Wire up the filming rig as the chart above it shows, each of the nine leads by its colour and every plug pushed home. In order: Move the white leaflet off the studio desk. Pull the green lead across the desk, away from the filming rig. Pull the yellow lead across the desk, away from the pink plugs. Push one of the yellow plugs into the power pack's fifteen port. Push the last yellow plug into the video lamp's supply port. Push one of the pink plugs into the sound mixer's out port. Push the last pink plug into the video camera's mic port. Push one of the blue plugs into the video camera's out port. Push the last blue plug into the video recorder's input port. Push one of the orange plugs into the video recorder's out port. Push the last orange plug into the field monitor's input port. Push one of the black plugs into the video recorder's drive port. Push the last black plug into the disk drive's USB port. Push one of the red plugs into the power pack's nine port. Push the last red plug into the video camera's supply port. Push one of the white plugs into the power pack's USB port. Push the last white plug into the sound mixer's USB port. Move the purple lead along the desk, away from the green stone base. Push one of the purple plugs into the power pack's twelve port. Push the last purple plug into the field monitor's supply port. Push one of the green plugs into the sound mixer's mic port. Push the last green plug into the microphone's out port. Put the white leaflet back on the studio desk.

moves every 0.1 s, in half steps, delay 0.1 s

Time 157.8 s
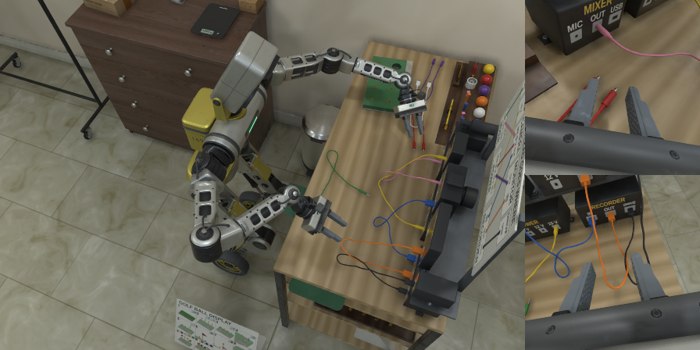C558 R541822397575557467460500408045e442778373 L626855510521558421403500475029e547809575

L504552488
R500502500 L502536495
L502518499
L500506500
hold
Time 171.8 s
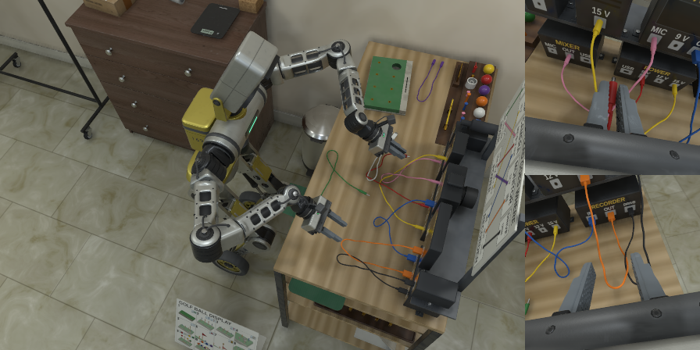C558 R541822397575557467460500408045e442778373 L600822465577557473466500406010e551783552

L495484395500506500500
L523508418500506500500
L551528443497506499500
L558532466497506499500
L551526477
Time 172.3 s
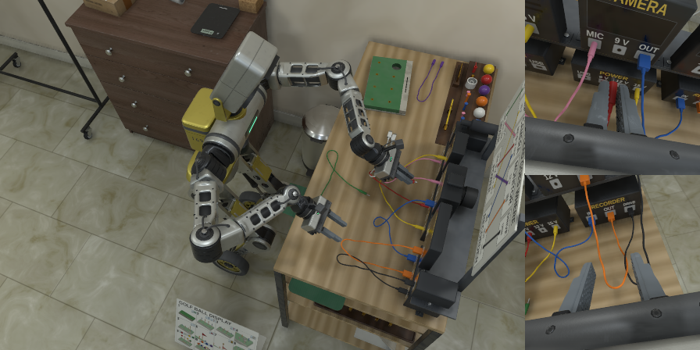C558 R541822397575557467460500408045e442778373 L603822440576558469462500408010e549785528

L546520482
L540516486
L524510495
hold
L503500501
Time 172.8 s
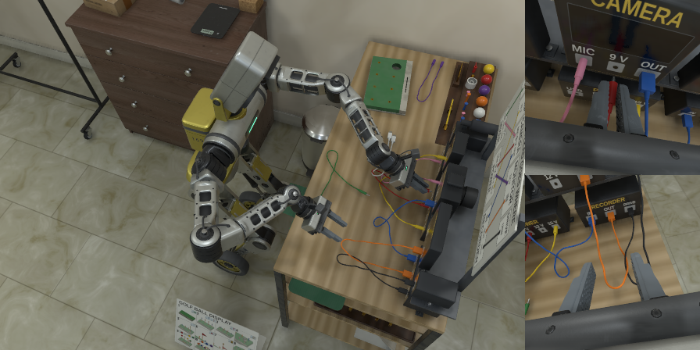C558 R541822397575557467460500408045e442778373 L614827435575557468460500408010e547790521

hold
hold
hold
L509500494
L517500489
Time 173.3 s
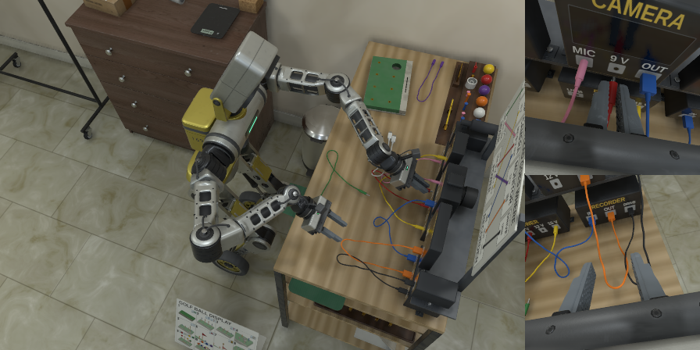C558 R541822397575557467460500408045e442778373 L615827435575557467460500408010e547790521

L517500489
L515498494
L513498495
L515500494
L517500493
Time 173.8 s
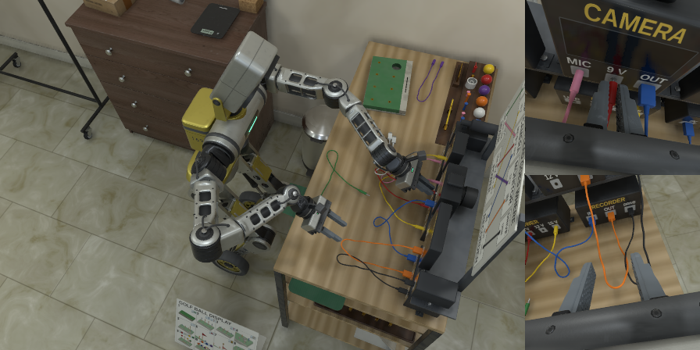C558 R541822397575557467460500408045e442778373 L618827433575558468460500408010e545792516

L519500493
L519500493
hold
hold
hold
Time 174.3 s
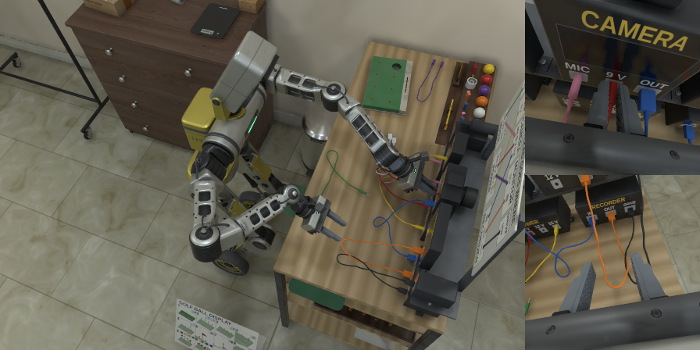C558 R540822398575557467460500408045e442778374 L620827433575558468461500408010e544793513

L504500499
L500500500
L498500501
hold
hold
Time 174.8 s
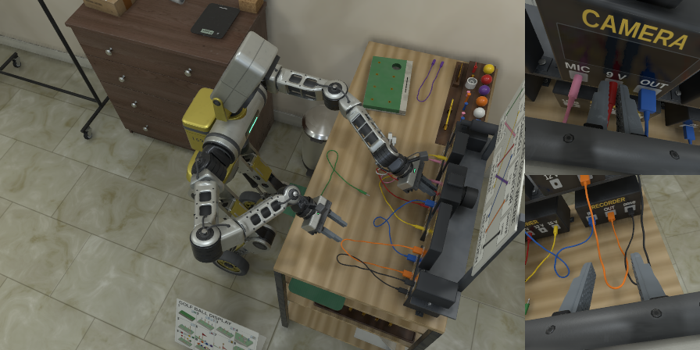C558 R541822397575557467460500408045e442778373 L620827433575557467460500408010e545792514

L500500500500500500510
hold
hold
L502500499
L498496501
L481484507
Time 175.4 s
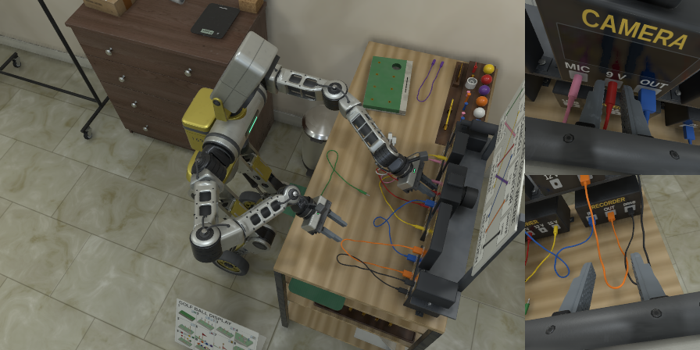C558 R541822397575557467460500408045e442778373 L620827433575557467460500408020e544792514

L466470518500496500524
L453460523500486500500
L445460530501474502500e499454513
L452476553501458504500e496462506
L465500581502442506500
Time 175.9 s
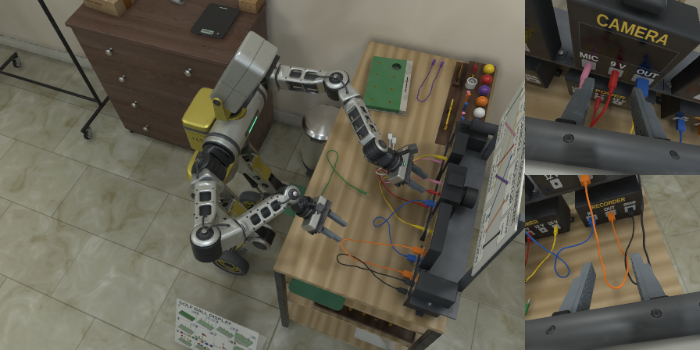C558 R541822397575557467460500408045e442778373 L610819438578557475470500405044e546784520

L482524602500434506500
L493538613500434504500
L500546618500434504500
L500546618500432504500
L497546617498432505500
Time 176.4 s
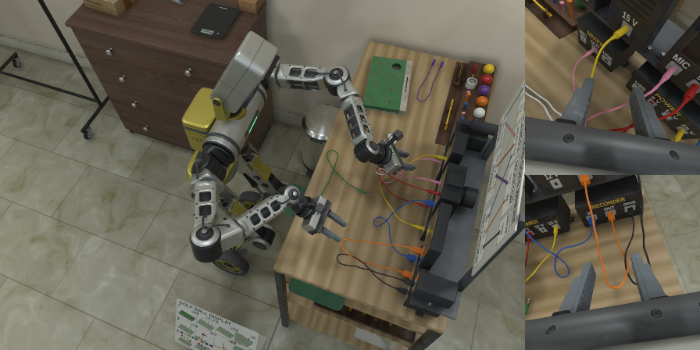C558 R541822397575557467460500408045e442778373 L605825465577561521527499404044e547784523

L495546618498432505500
L496548620498434505500
L496546615497434503500e508520527
L497544611497434503500e505504517
L499544600497438503500e503502507
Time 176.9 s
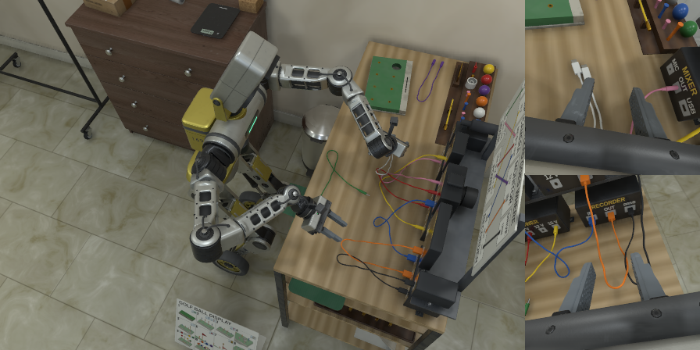C558 R541822397575557467460500408045e442778373 L604838497548565559578499438044e550791530

L507540560497452503500e497516482
L514536518499468503500e487530456
L510520498498484501500
L506506498
hold
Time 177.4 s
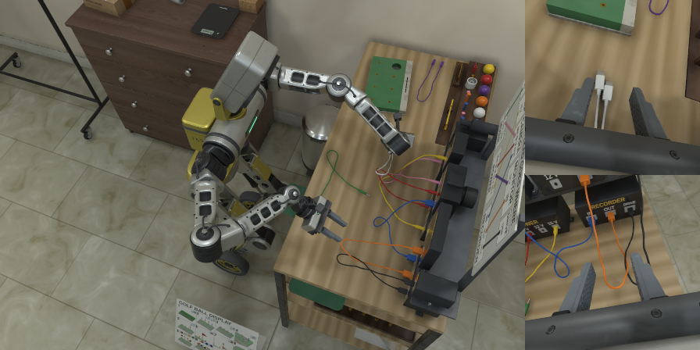C558 R541822397575557467460500408045e442778373 L606847511520567572596500473044e549795525

hold
L498514518502496499479
L496528538500492500500
L495544558500490500500
L495552564500488500500
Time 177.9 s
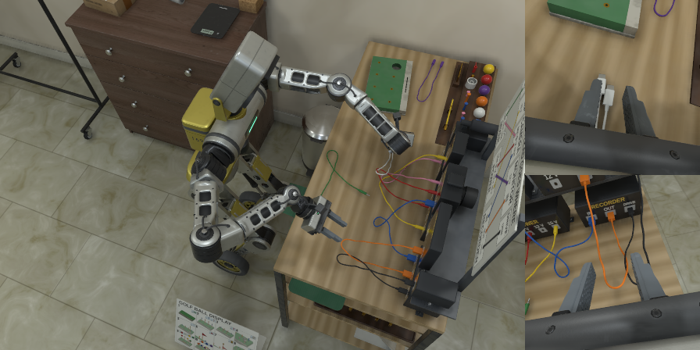C558 R541822397575557467460500408045e442778373 L606849513519567572597500475027e550796528

L497552546
L498546522500496500500
L498536507
L501528502
hold
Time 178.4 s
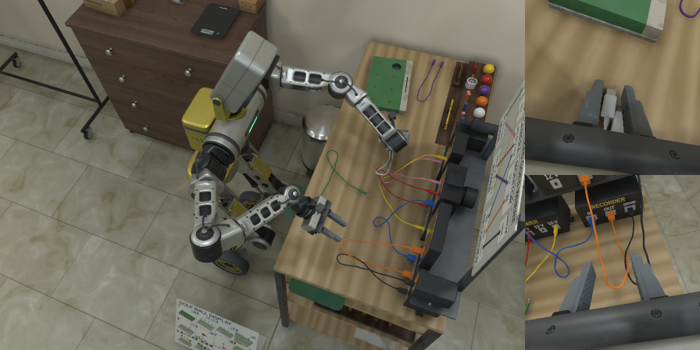C558 R541822397575557467460500408045e442778373 L605863525514567573598500482023e551802534

L500504500
hold
L500500500500500500476
hold
hold
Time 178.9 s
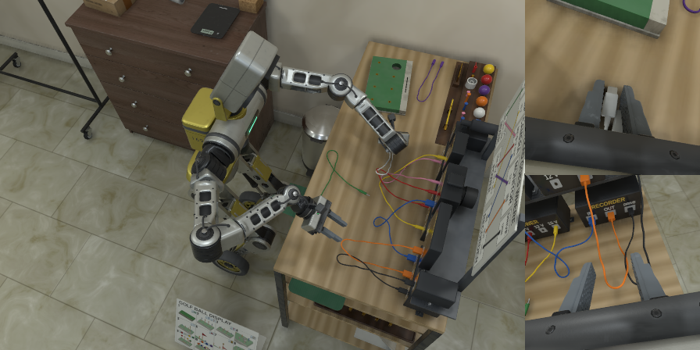C558 R541822397575557467460500408045e442778373 L605865525514567573598500482015e551804534

hold
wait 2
L490500502
L481498506
L477498507
L479500506500500500510
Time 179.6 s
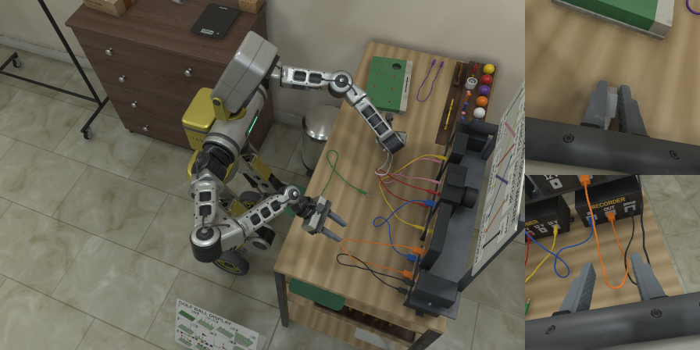C558 R541822397575557467460500408045e442778373 L603865526514567573598499482015e552803536

L487500505
L496500501
hold
L499502498
L497500493
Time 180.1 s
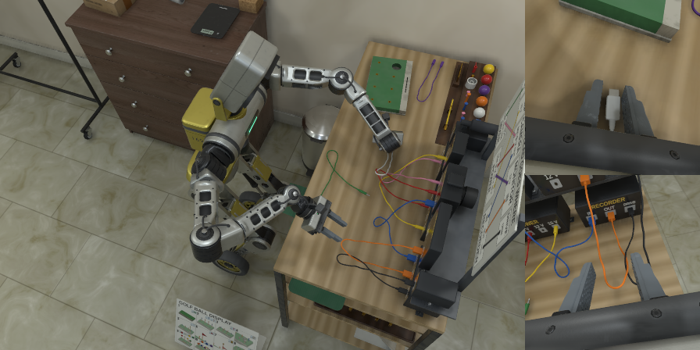C558 R541822397575557467460500408045e442778373 L600865526514567573598499482025e552802540

L498500484
L496500480
L497500482
L498500490
hold
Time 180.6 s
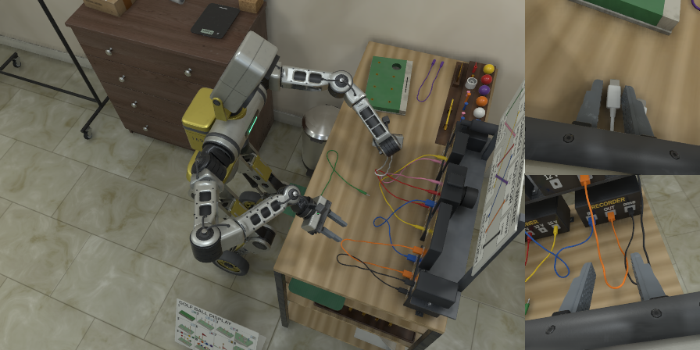C558 R541822397575557467460500408045e442778373 L600865522514567573598499482025e552802536

hold
L500500500500500500475
hold
hold
hold
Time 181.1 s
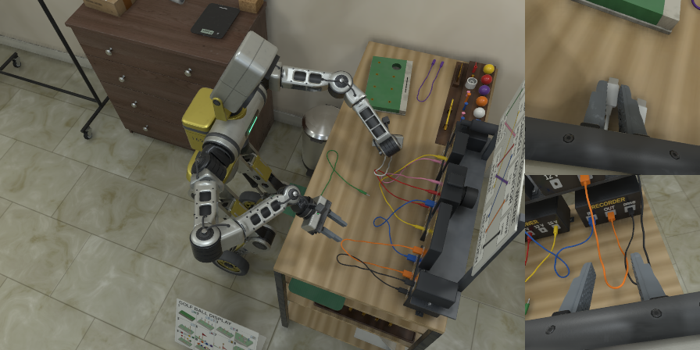C558 R541822397575557467460500408045e442778373 L599865522514567573598499482015e551802536

hold
hold
L500500500500500500510
L500500500500500500508
hold
hold
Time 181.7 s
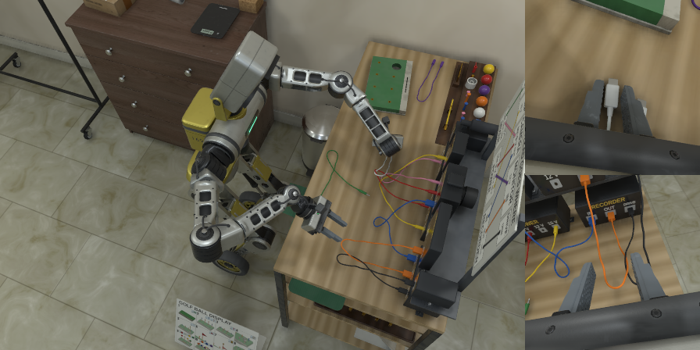C558 R541822397575557467460500408045e442778373 L599865522514567573598499482023e551802536

L501500497
L499500492
L499502492
L499500496
hold
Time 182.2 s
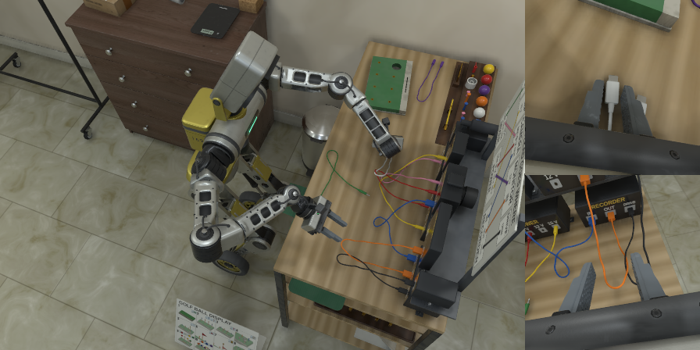C558 R541822397575557467460500408045e442778373 L599865521514567573598499482023e551803535

L500500500
L500500500500500500477
hold
L500500500
hold
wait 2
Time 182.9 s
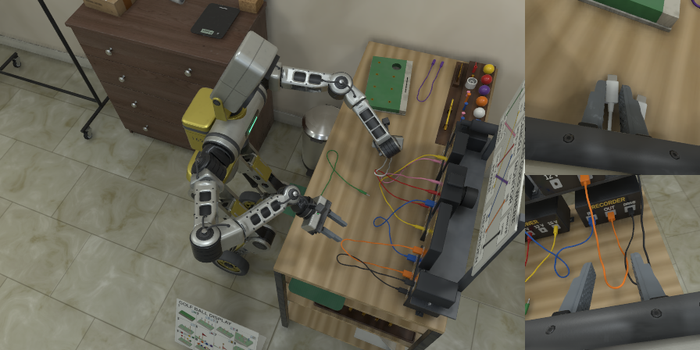C558 R541822397575557467460500408045e442778373 L599865521514567573598499482015e551803535

hold
hold
L499474492
L497448482500504500500
L496440469500518500500
L499448460501534502500
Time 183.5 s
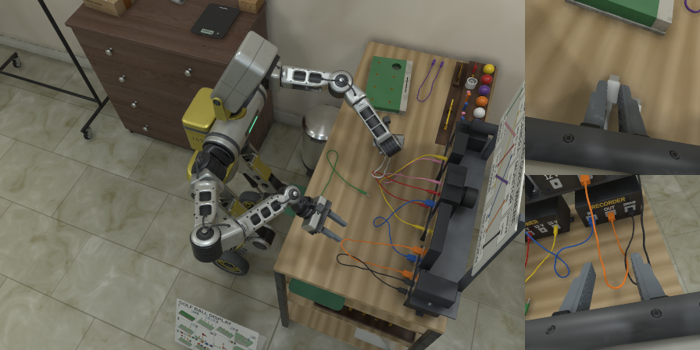C558 R541822397575557467460500408045e442778373 L599859519515567573598499480015e551799535

L502458450501550502500
L501464444500562500500
L500466440500568500500
L501466437500568500500
L500466435500566500500
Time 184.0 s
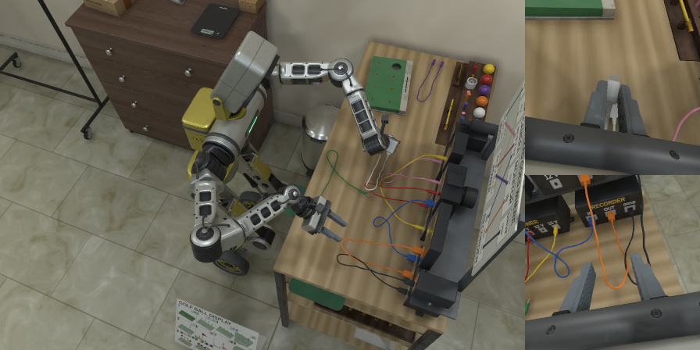C558 R541822397575557467460500408045e442778373 L599847505548567557577500436015e552788538

L500466435500568500500e494458524
L500466435500568500500e494462528
L498466436501568502500
L498466436499568503500
L498466436498566501500
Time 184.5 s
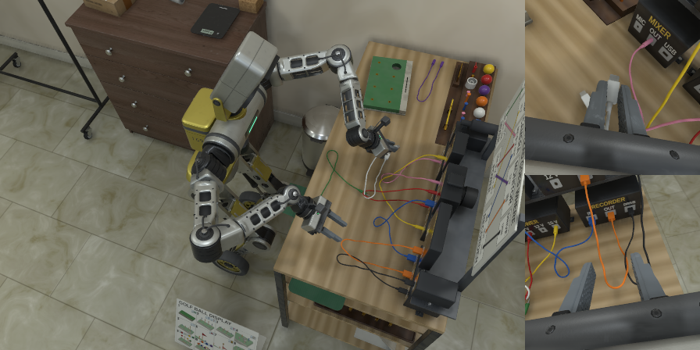C558 R541822397575557467460500408045e442778373 L599838487573567517522501403015e550779545

L500466435500564500500
L505468438500560500500
L520478447500546500500e498494512
L537488457498530501500
L552496462498514501500
